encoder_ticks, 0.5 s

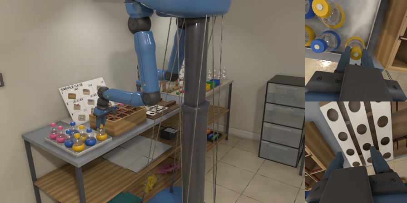R joints 10 12 87 0 -99 0, 505 -292 151, 0 0 -100, -17 -98 0, 68. L joints 7 -14 108 2 -78 -7, 400 249 113, 26 0 -97, 0 -100 0, 29. Torso joints 845. Base. Camera -754 1197 740, 58 -75 -32, -79 -61 -3
2163,2185,3036,2047,924,2047,68,2130,1883,3272,2070,1156,1967,29,845,0,0,2048

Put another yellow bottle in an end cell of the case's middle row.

2164,2185,3036,2047,924,2046,68,2117,1887,3377,2066,1049,1984,27,845,0,0,2048
